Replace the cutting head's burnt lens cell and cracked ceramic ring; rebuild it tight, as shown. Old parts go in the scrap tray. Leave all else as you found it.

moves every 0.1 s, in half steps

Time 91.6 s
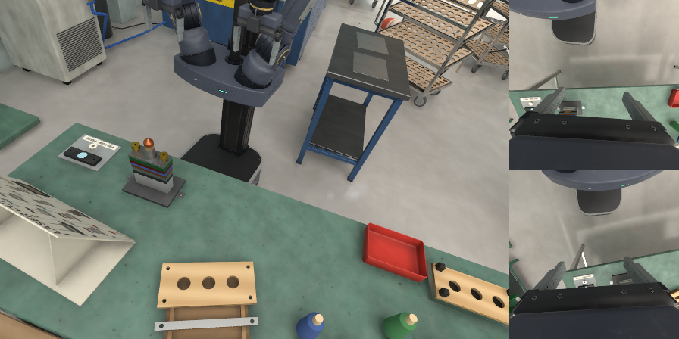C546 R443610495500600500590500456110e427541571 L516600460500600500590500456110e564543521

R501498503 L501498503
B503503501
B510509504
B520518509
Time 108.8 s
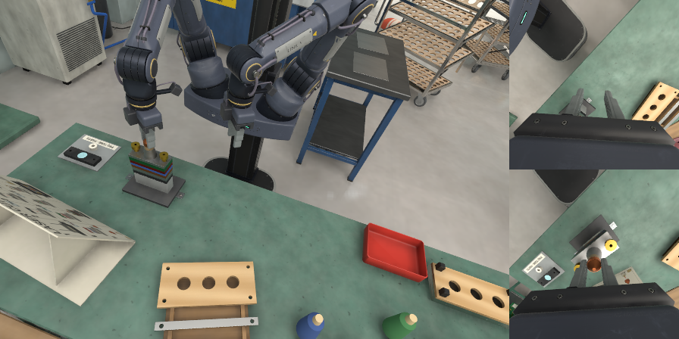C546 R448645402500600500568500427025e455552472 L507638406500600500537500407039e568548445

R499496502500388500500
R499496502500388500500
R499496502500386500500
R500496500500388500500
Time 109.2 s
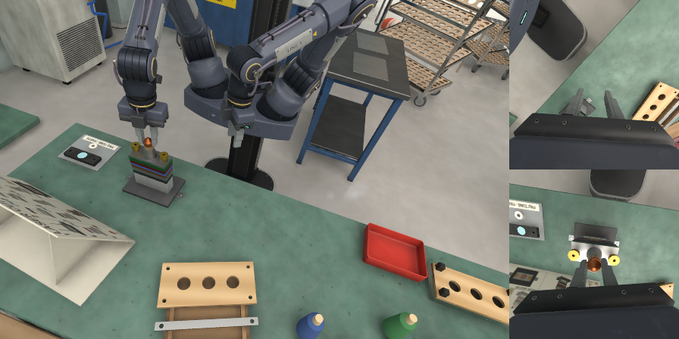C546 R448645402500600500600500500025e448553473 L507638406500600500537500407039e568548445

R500496500500384500500
R500496500500388500500
R499496502500386500500
R499496502500386500500
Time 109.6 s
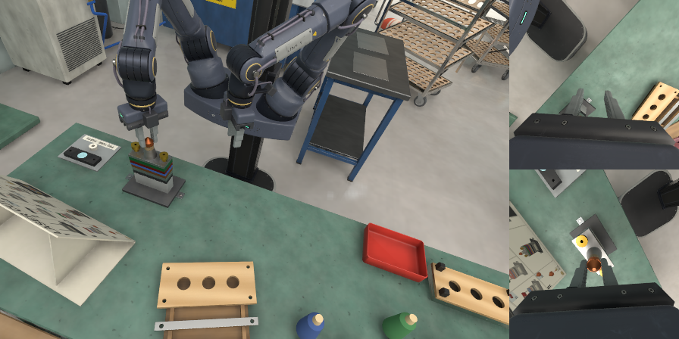C546 R448645402500600500567500575025e442555473 L507638406500600500537500407039e568548445

R501494503500386500500
R501494503500388500500
R501494503500386500500
R501494503500388500500
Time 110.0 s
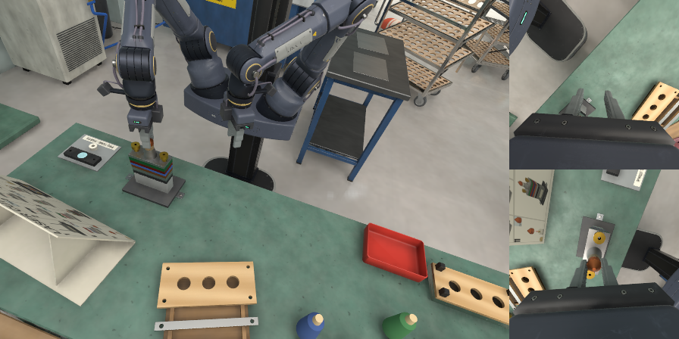C546 R448645402500600500490500599025e437557474 L507638406500600500537500407039e568548445

R501494503500386500500
R501494503500388500500
R501494503500386500500
R501494503500386500500
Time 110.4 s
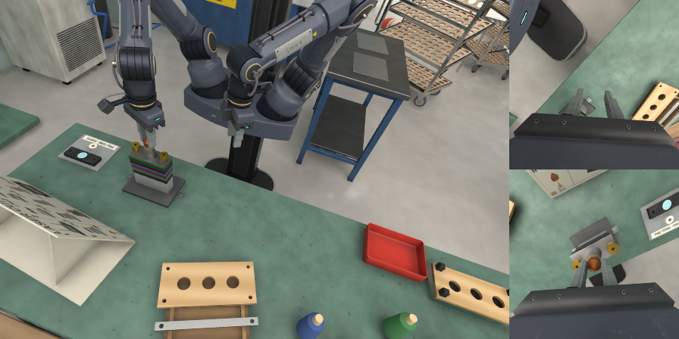C546 R448645402500600500419500559025e431560474 L507638406500600500537500407039e568548445

R501494503500386500500
R501494503500386500500
R499494502500422500500
R499494502500466500500
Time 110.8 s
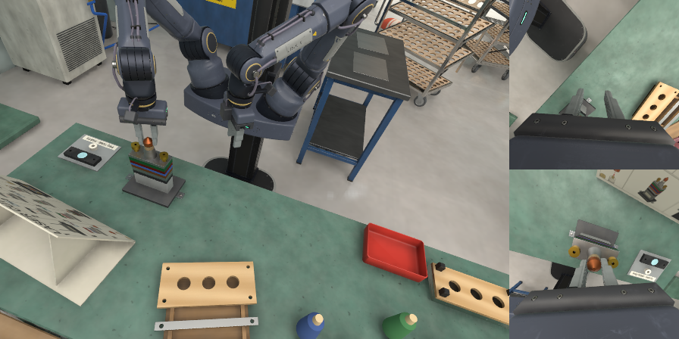C546 R448645402500600500401500489025e427563474 L507638406500600500537500407039e568548445

R499494502500492500500
hold
R499494502500500500515
hold
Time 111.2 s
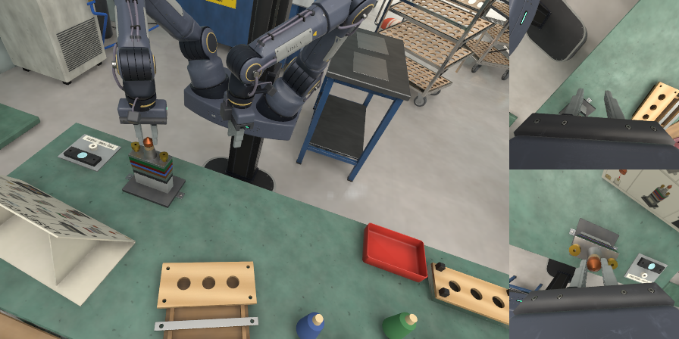C546 R448645402500600500401500484025e427563474 L507638406500600500537500407039e568548445

hold
hold
hold
hold
R502500504500502500500
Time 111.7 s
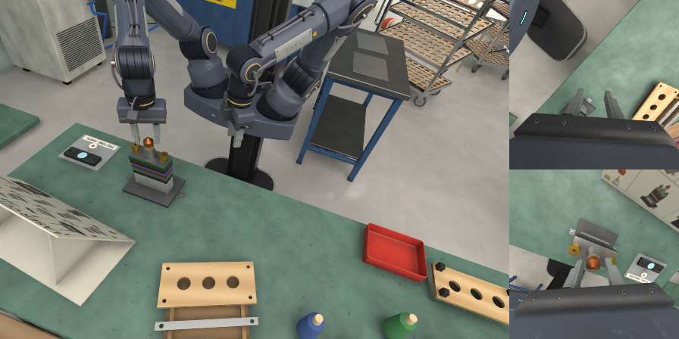C546 R447644401500600500401500485040e427563474 L507638406500600500537500407039e568548444

R502500504500534500500
R501498503500578500500
R502498501500604500500
R502498501502612501500
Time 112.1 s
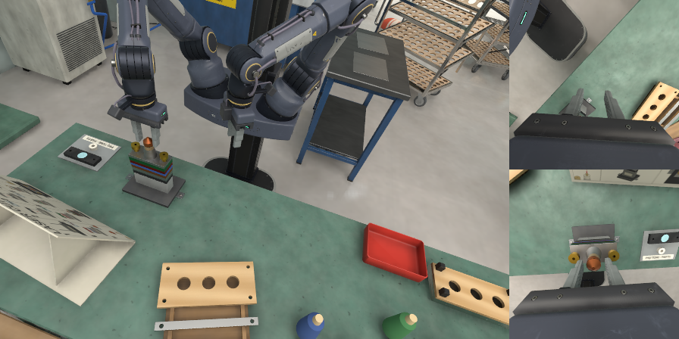C546 R447645402500600500408500540040e429561474 L507638406500600500537500407039e568548445

R502500501502614501500
R502498501500612500500
R501498503499612502500
R501498503499612502500
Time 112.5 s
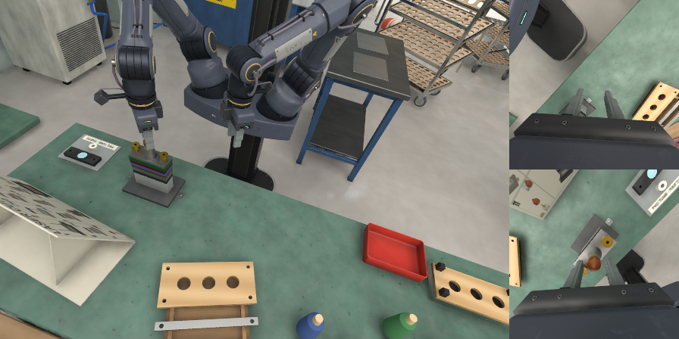C546 R447645402500600500467500594040e434558474 L507638406500600500537500407039e568548445

R501500503500610500500
R501500503500612500500
R501498503500614500500
R502498501500614500500
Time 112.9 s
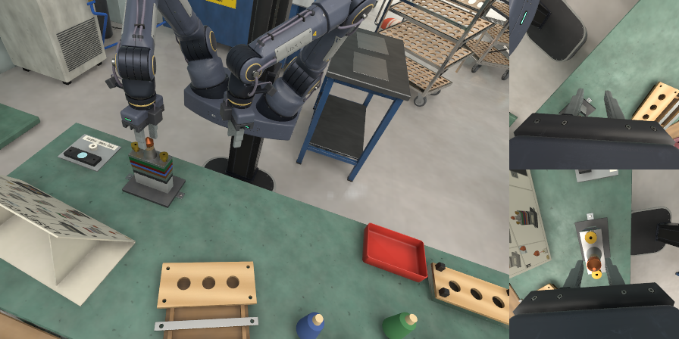C546 R448645402500600500546500589040e439556474 L507638406500600500537500407039e568548445

R502498501500612500500
R502500501500612500500
R499498502500612500500
R501498503500612500500
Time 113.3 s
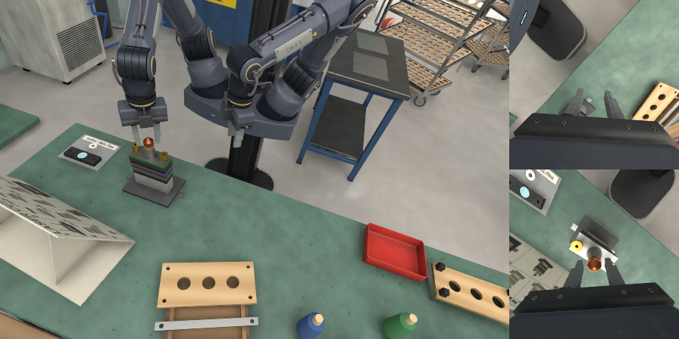C546 R447645402500600500596500526040e445554473 L507638406500600500537500407039e568548445

R501498503500612500500
R501500503502612501500
R501500503500612500500
R502500501500614500500
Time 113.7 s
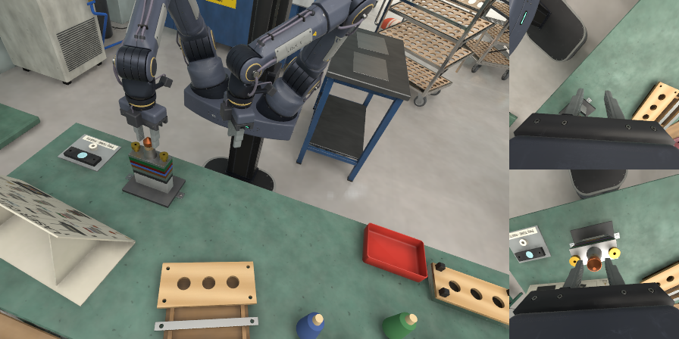C546 R448645402500600500585500448040e451553473 L507638406500600500537500407039e568548445

R501498503500610500500
R501498503500612500500
R501500503500610500500
R502500501500612500500
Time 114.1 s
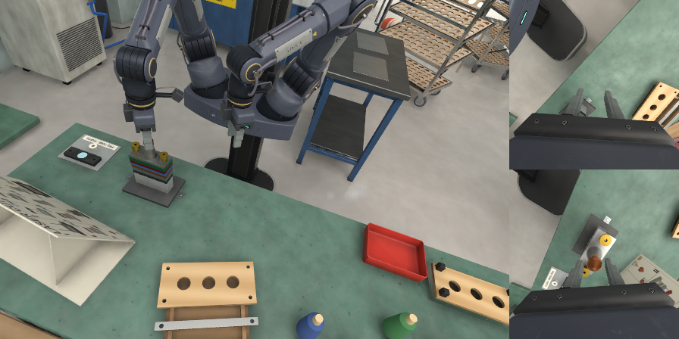C546 R448645402500600500520500402040e457552472 L507638406500600500537500407039e568548445

R500498500500612500500
R499498502500612500500
R501498503499610502500
R501500503499612502500
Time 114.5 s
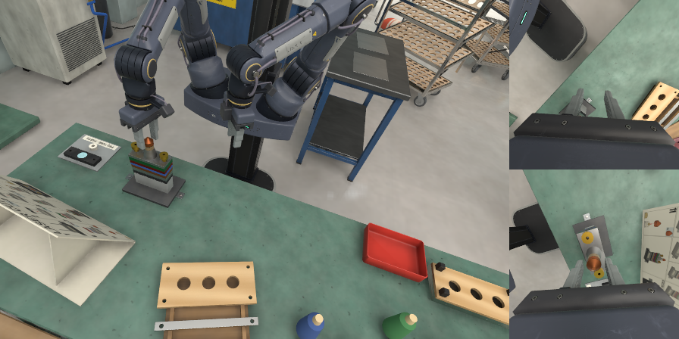C546 R448645402500600500442500419040e465552470 L507638406500600500537500407039e568548444

R501500503500610500500e546508486
R501500503500610500500
R502498501500610500500
R501500503500612500500
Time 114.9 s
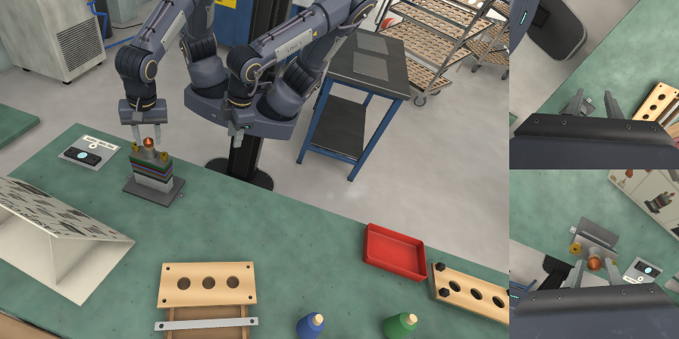C546 R448645402500600500401500486040e474554468 L507638406500600500537500407039e568548444

R499498502500580500500
R501498503500536500500
R499498502
hold
R501500503500500500460
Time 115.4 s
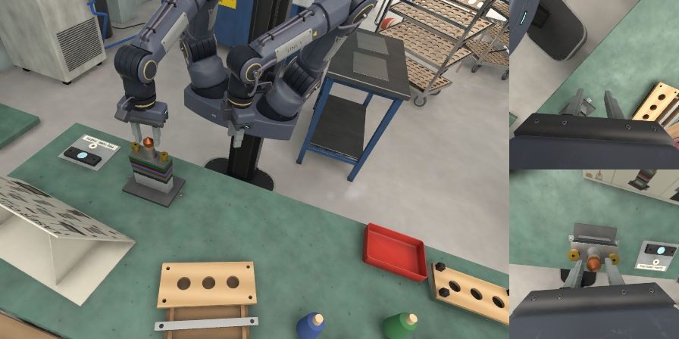C546 R447645402500600500401500512040e477555467 L507638406500600500537500407039e568548444

R501500503
hold
hold
hold
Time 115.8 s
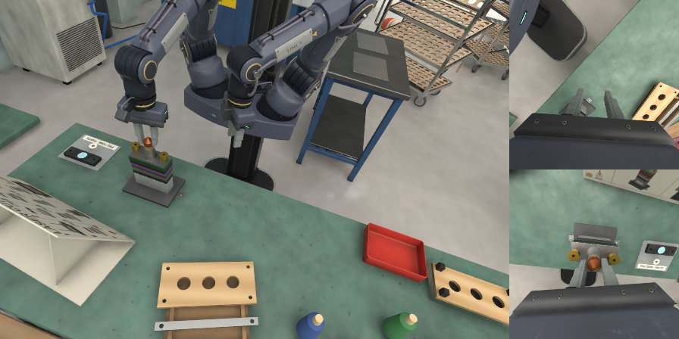C546 R448645402500600500401500512027e477555467 L507638406500600500537500407039e568548444

hold
R499498502500498500500
R499498502500466500500
R499498502500424500500
R499498502500396500500
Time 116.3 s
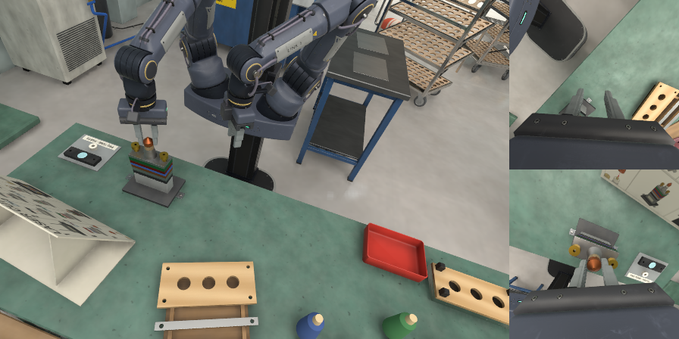C546 R448645402500600500403500477027e475554468 L507638406500600500537500407039e568548444

R499498502500390500500
R499498502500386500500
R499498502500390500500
R499498502498390499500
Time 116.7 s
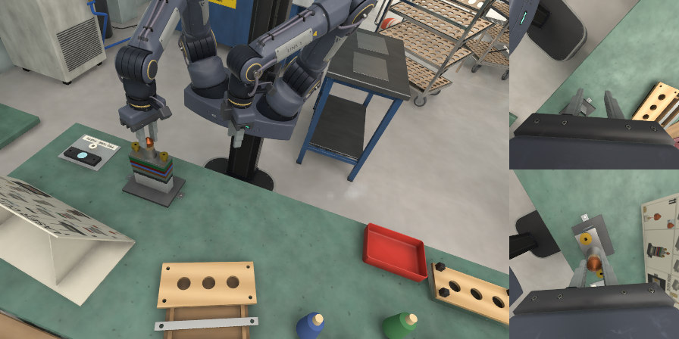C546 R448645402500600500450500413027e467552470 L507638406500600500537500407039e568548444

R499496502498386499500
R499496502500386500500
R499496502500388500500
R499496502500390500500
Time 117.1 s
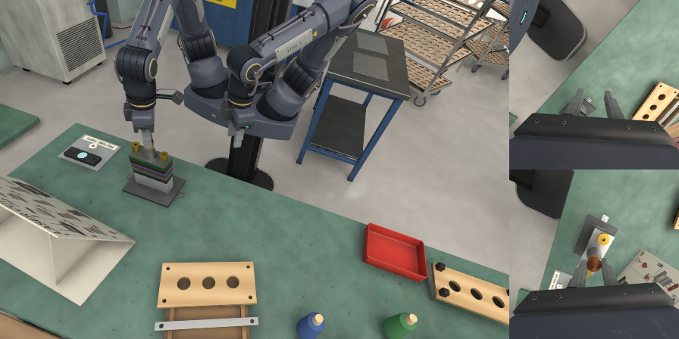C546 R448645402500600500531500405027e459552471 L507638406500600500537500407039e568548444

R499496502500388500500
R499496502500390500500
R499496502500390500500
R499496502500388500500
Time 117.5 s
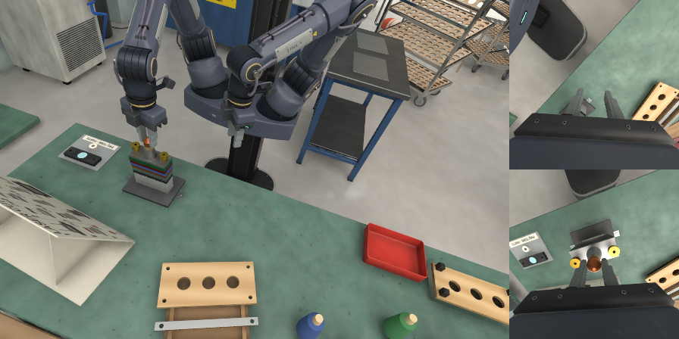C546 R448645402500600500594500466027e450553473 L507638406500600500537500407039e568548444

R499496502500388500500
R499496502500386500500
R499496502500386500500
R499496502500388500500
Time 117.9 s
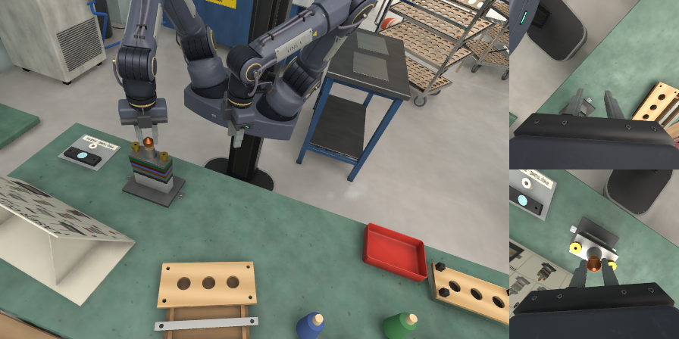C546 R448645402500600500593500536027e445554473 L507638406500600500537500407039e568548444

R499496502500390500500
R499496502500388500500
R499494502500388500500
R499494502500388500500
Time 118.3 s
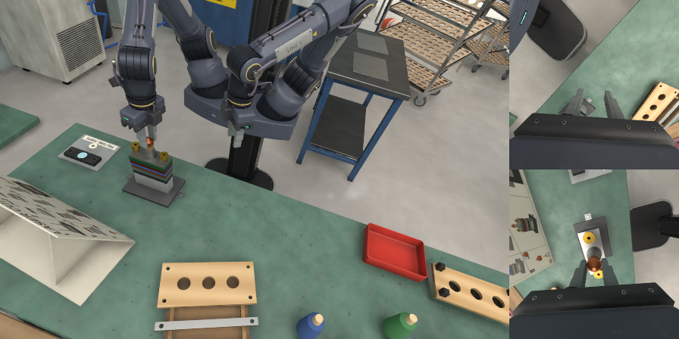C546 R448645402500600500536500593027e440556474 L507638406500600500537500407039e568548445

R499494502500390500500
R499494502500390500500
R499494502500386500500
R499494502500388500500
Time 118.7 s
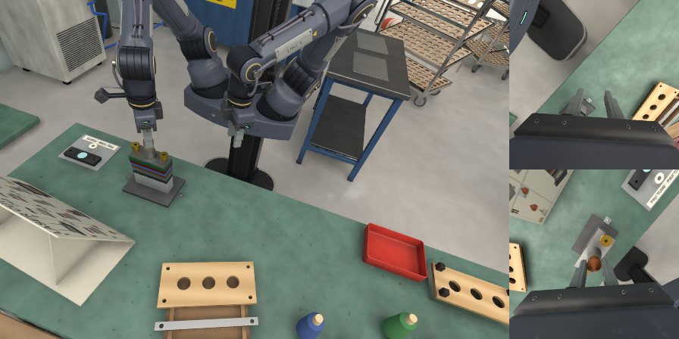C546 R448645402500600500457500590027e434558474 L507638406500600500537500407039e568548445

R501494503500390500500
R501494503500388500500
R501494503500388500500
R502498501500388500500
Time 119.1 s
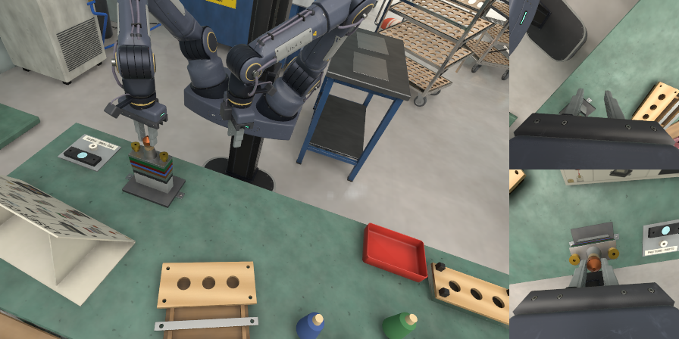C546 R447644402500600500405500531027e429561474 L507638406500600500537500407039e568548445

R502500501500390500500
R501498503500420500500
R501498503500466500500
hold
